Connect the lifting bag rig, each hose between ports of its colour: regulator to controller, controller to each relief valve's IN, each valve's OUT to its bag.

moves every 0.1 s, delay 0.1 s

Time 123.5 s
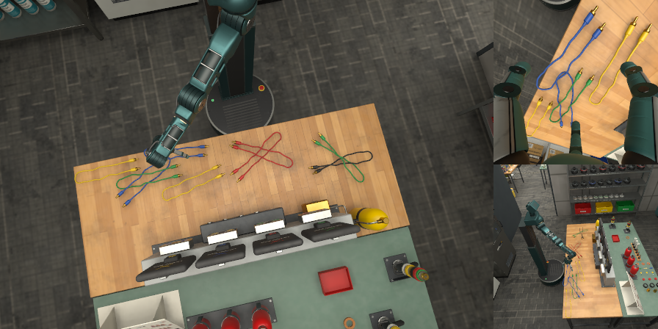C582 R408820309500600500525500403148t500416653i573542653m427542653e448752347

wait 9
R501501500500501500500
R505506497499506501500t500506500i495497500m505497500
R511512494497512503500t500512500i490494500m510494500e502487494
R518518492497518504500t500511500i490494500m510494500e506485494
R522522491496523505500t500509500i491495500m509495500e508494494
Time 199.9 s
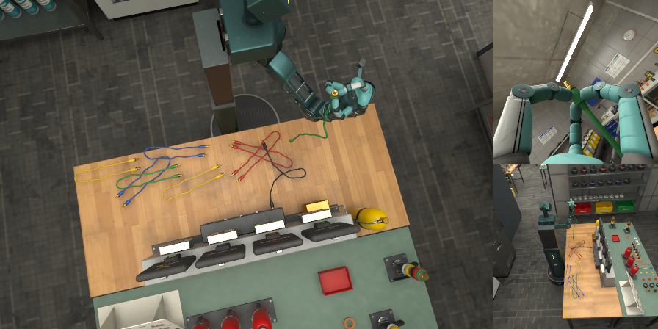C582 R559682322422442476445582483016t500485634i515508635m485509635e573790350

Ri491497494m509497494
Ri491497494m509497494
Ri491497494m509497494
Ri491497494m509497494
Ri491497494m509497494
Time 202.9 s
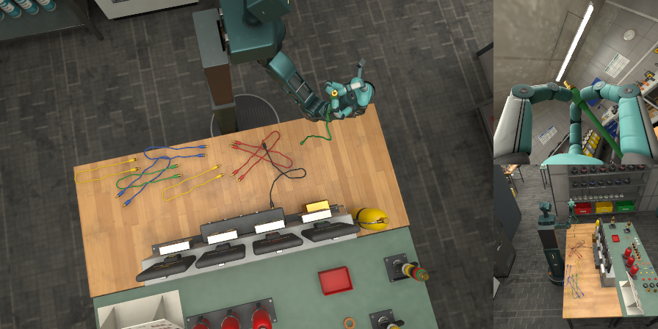C582 R559682322422442476445582483016t500485634i515508635m485509635e573790350

Ri491497494m509497494
Ri491497494m509497494
Ri491497494m509497494
Ri491497494m509497494
Ri491497494m509497494
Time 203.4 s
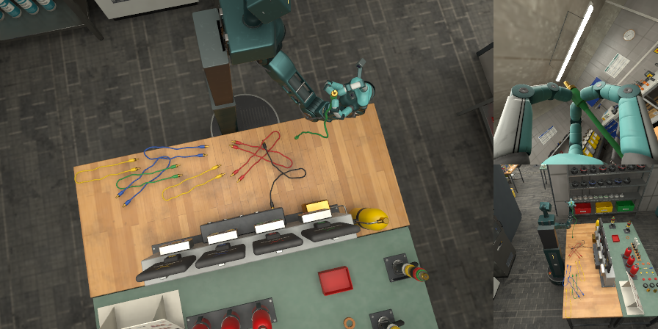C582 R559682322422442476445582483016t500485634i515508635m485509635e573790350

Ri491497494m509497494
Ri491497494m509497494
Ri491497494m509497494
Ri491497494m509497494
Ri491497494m509497494 B503500500
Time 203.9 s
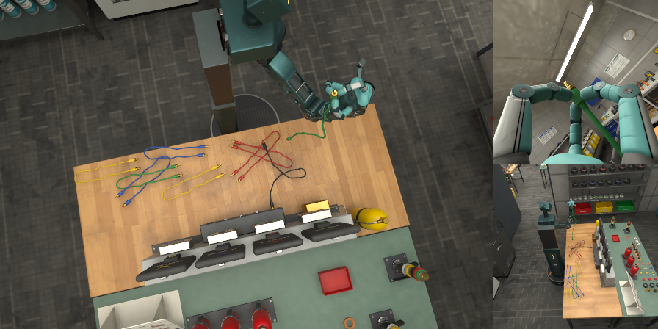C582 R559682322422442476445582483016t500485634i515508635m485509635e573790350

Ri491497494m509497494 B514500500
Ri491497494m509497494 B530500500
Ri491497494m509497494 B544500502
Ri491497494m509497494 B551500502
Ri491497494m509497494 B552500502
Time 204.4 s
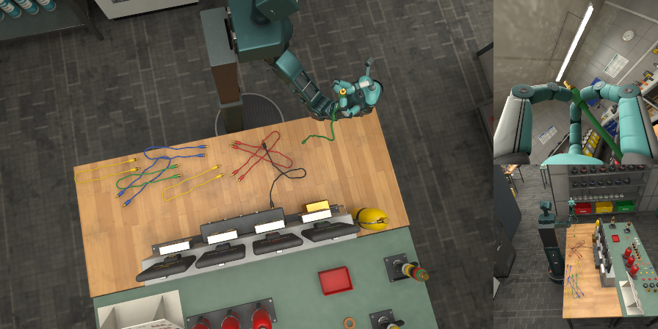C582 R568682324422443476445582483016t500485634i515508635m485509635e584790352

Ri491497494m509497494 B547500502
Ri491497494m509497494 B535500501
Ri491497494m509497494 B519500501
Ri491497494m509497494
Ri491497494m509497494
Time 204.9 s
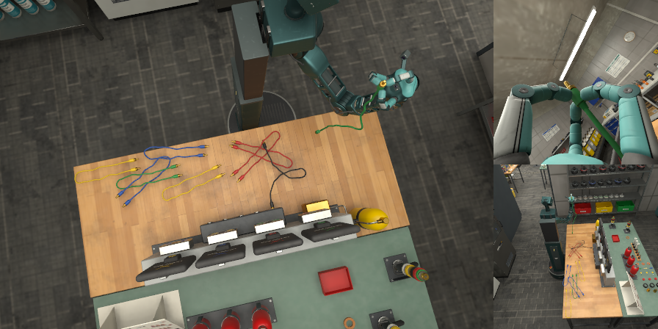C582 R593682329422442476445581483016t500485634i515508635m485509635e605790357

Ri491497494m509497494
Ri491497494m509497494
R504500501i491497494m509497494
Ri491497494m509497494
Ri491497494m509497494
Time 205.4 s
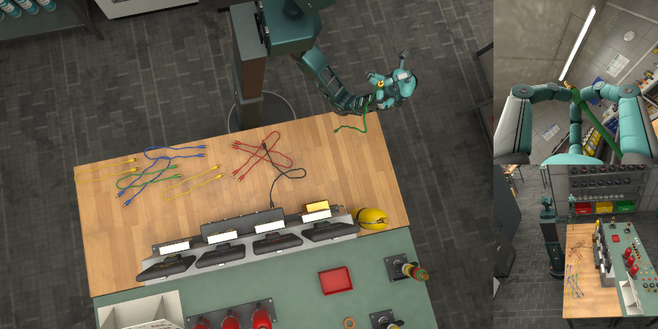C582 R591682329422442476445582483016t500485634i515508635m485509635e605790357

Ri491497494m509497494
Ri491497494m509497494
Ri491497494m509497494
R503501501500499500500i491497494m509497494
R510505502500494501500i491497494m509497494
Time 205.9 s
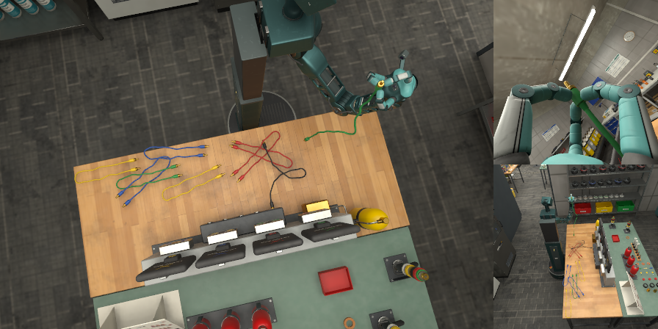C582 R591682329422442476445582483016t500485634i515508635m485509635e605790357

R518511504499488502500i491497494m509497494
R529519506499480502500i491497494m509497494
R537526508499474502500i491497494m509497494
R541531509499472501500i491497494m509497494
R542533508499471501500i491497494m509497494
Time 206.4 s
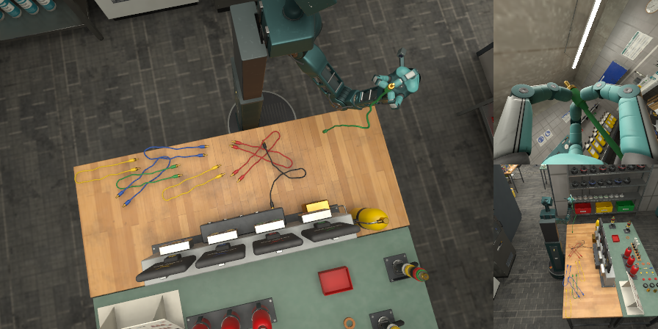C582 R603690330434440456450580467016t500485634i515508635m485509635e606797367

R542535508499471501500i491497494m509497494
R540538508500472500500i491497494m509497494
R540541509500472499500i491497494m509497494
R540544509501473499500i491497494m509497494
R540546510503474499500i491497494m509497494
